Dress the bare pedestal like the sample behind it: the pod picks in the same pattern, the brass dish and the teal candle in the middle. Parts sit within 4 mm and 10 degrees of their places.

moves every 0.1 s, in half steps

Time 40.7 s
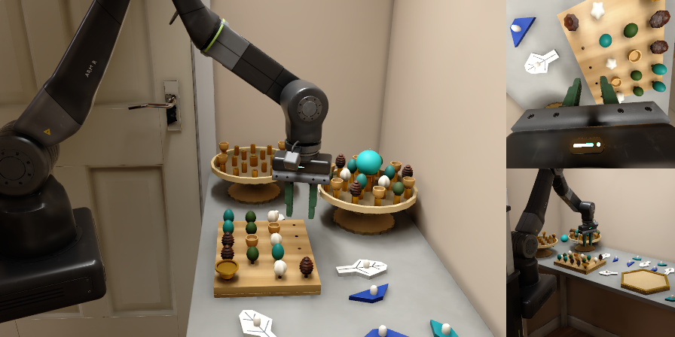C523 R525614457500600501403500523033e458491462

R505522395
R504520407
R502516430
R500508457
hold
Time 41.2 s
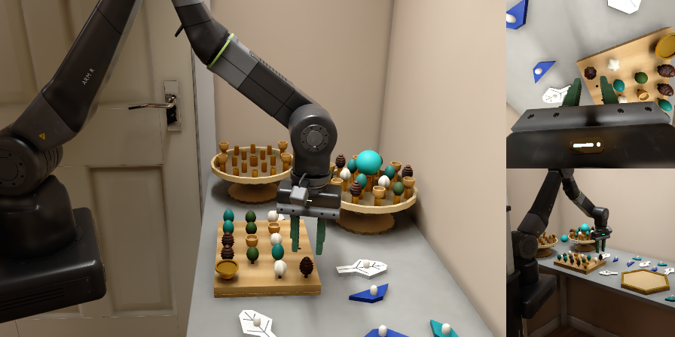C523 R526619435500600501403500523033e463494451

hold
hold
R497498501
hold
R497498503
hold
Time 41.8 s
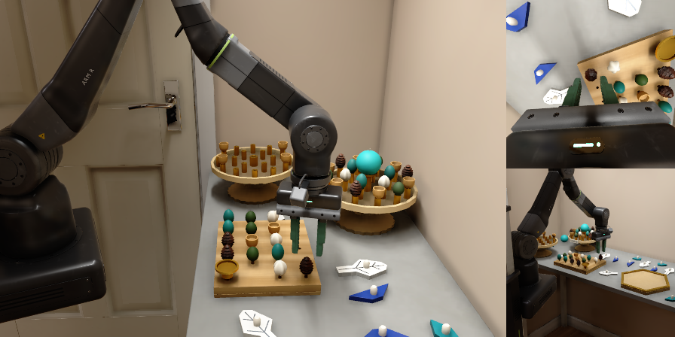C523 R526619435500600500403500523033e463494451

hold
hold
R497524501
R497546501
R497550501
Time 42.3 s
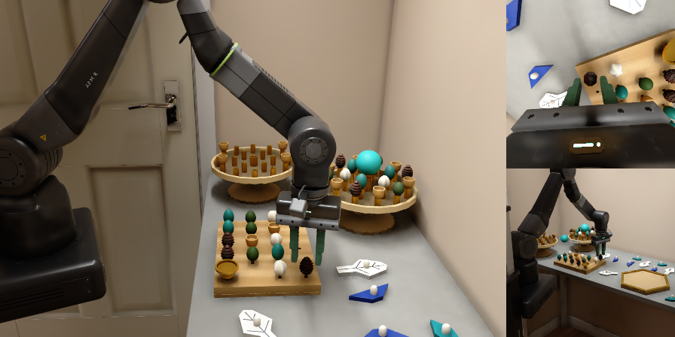C523 R526624435500600500403500523033e466497452

R498536499
R498518499
hold
R497498501
hold
R497498501500500500487
hold
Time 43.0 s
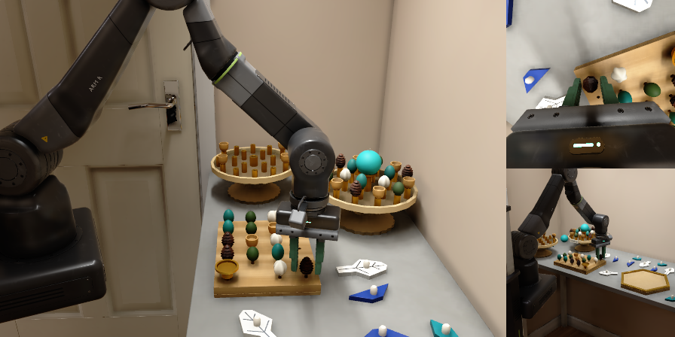C523 R526629435500600500403500523033e469499451

hold
hold
R497496501
R497480501
R499458504
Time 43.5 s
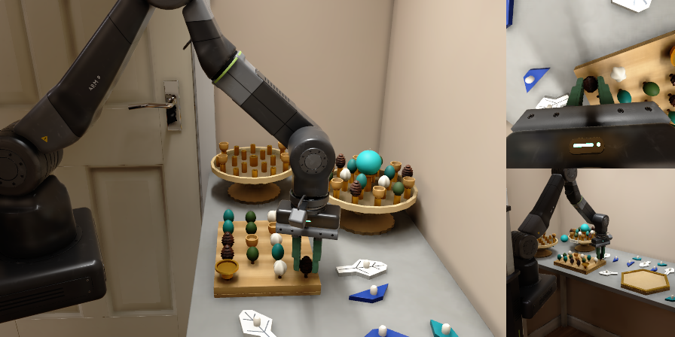C523 R526628435500600500403500523023e468498452

R498436510
R497422525
R495422550
R497432574
R496444591
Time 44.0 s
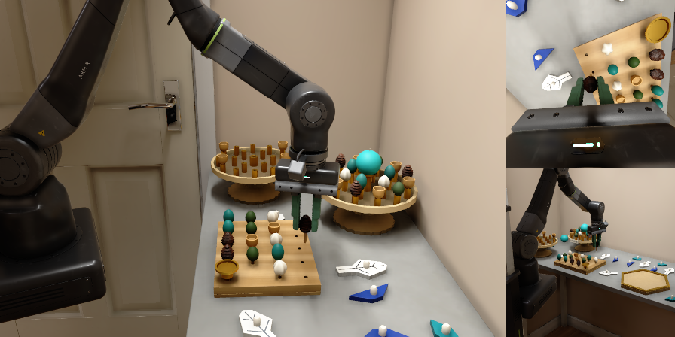C523 R526611443500600500403500523023e457489456

R495454599
R494462601
R494468601
R494472603
R495476605
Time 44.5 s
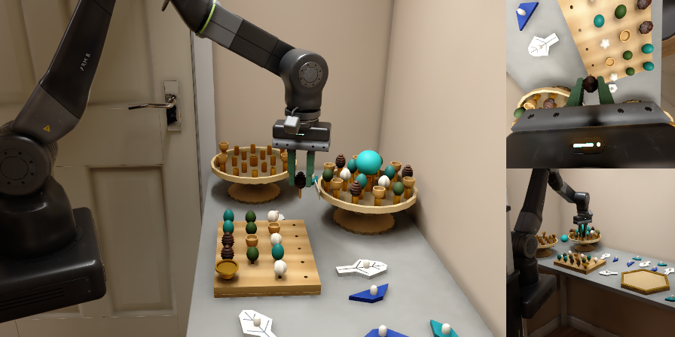C523 R525600472500600500403500523023e450486468

R495478605
R496482604
R496484604
R495486605
R495488605
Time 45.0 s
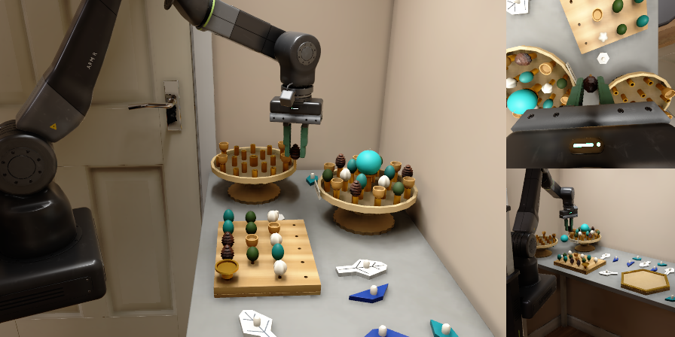C523 R525595501500600500403500523023e448488480

R495490605
R497494606
R497496606
R496502602
R495506595
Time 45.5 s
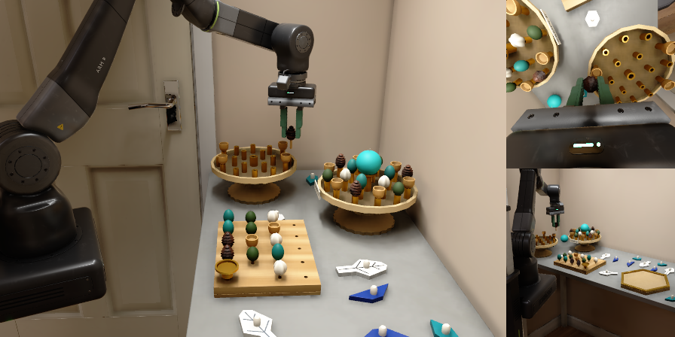C523 R525594530500600500403500523023e449494494

R497510574
R498512549
R497508523
hold
hold
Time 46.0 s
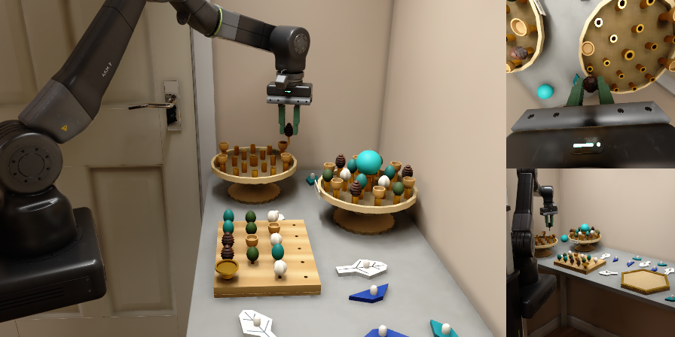C523 R524597542500600500403500523023e450499501

hold
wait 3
R500498496
hold
hold
hold
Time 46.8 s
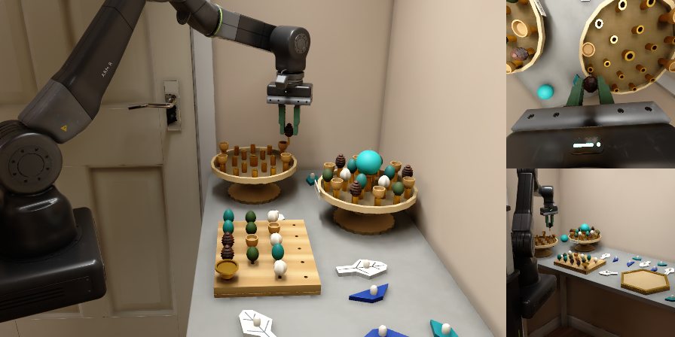C523 R524596541500600500403500523023e451499500

R501518498
R501538498
R499542497
R498532499
R498526499
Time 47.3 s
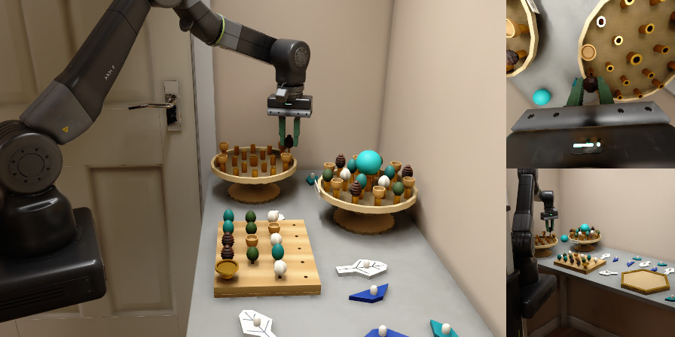C523 R525604541500600500403500523023e453502502

R499526497
R499524497
R499518497
R498510499
hold
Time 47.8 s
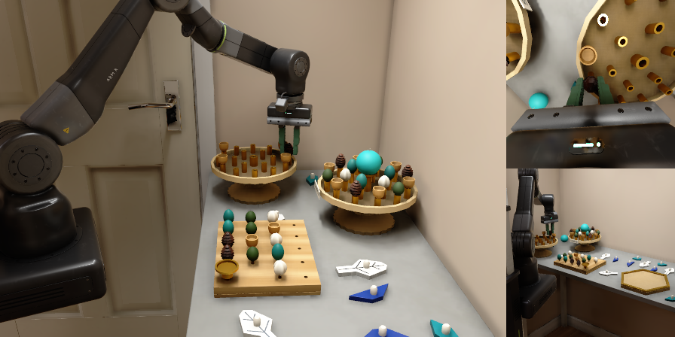C523 R525610541500600500403500523023e454504503

hold
hold
R499498497500500500510
hold
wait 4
R498490499
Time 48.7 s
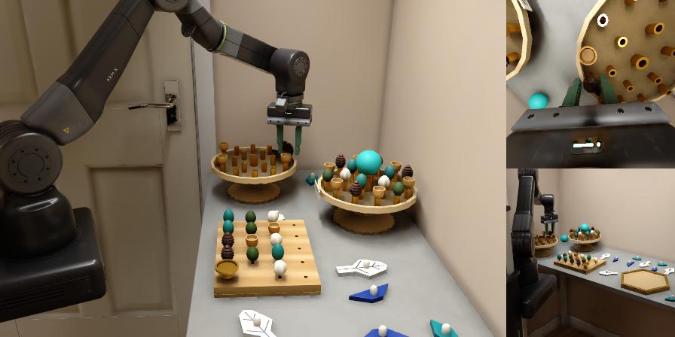C523 R525610541500600500403500523033e454504503

R498474499
R497464490
R494464476
R491476453
R484490427
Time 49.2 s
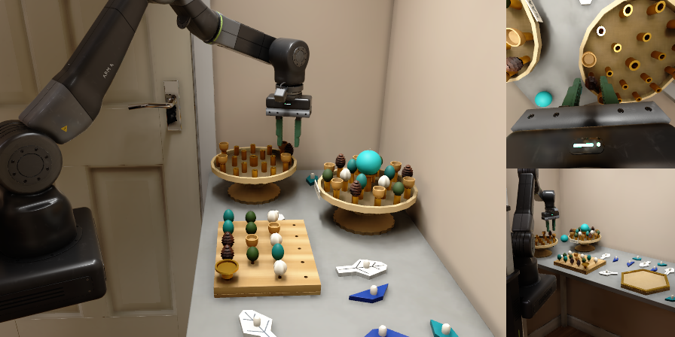C523 R524603537500600500403500523033e452499499

R480504410
R478514403
R478522403
R480526404
R479530406
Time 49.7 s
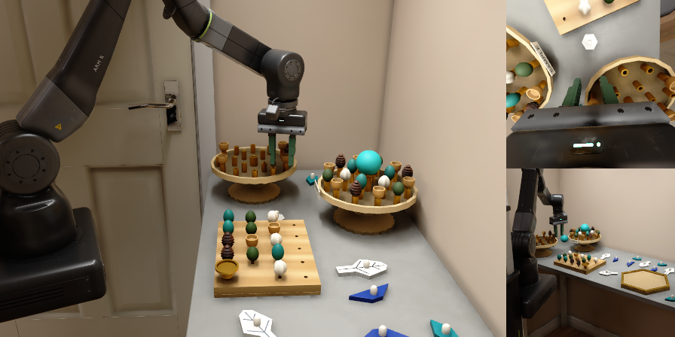C523 R518608512500600501403500523033e449491487

R479532406
R478534408
R481534413
R484530427
R487524445
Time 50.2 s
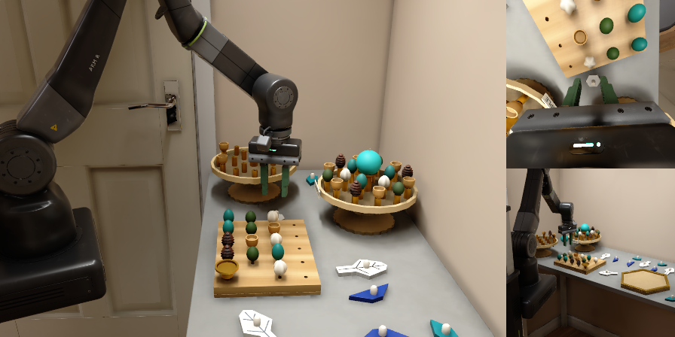C523 R513617488500600501403500523033e451489478

R491516468
hold
R499500497
hold
hold
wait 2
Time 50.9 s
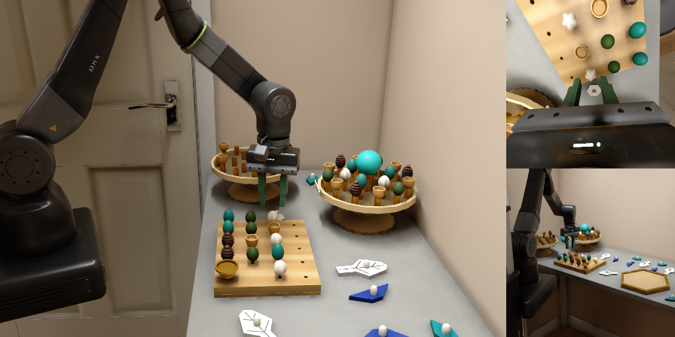C523 R512619484500600500403500523033e452490477

R497498503
hold
hold
hold
R500524500
R500548500
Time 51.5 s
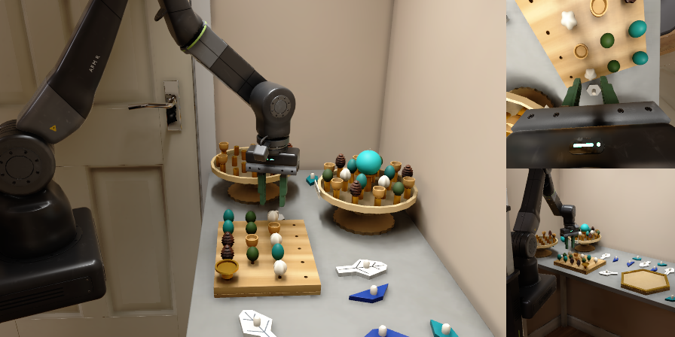C523 R512621485500600500403500523033e453490477

R498550499
R496536499
R496520499
hold
hold
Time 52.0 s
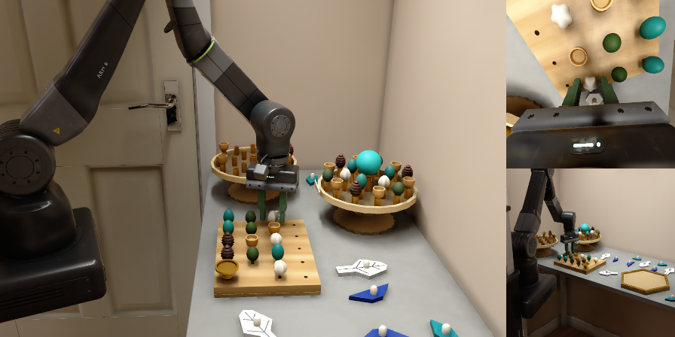C523 R512629485500600500403500523033e458495480

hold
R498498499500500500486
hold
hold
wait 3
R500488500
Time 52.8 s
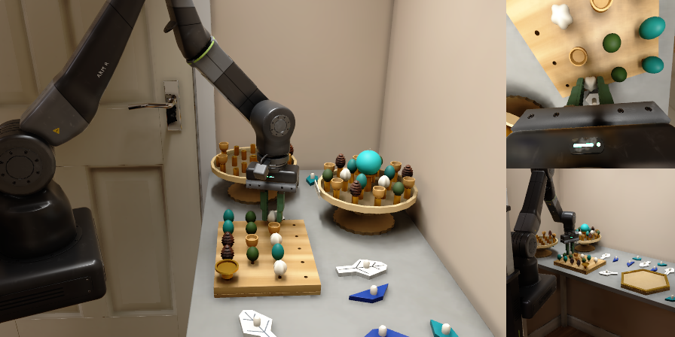C523 R512629485500600500403500523023e458495480

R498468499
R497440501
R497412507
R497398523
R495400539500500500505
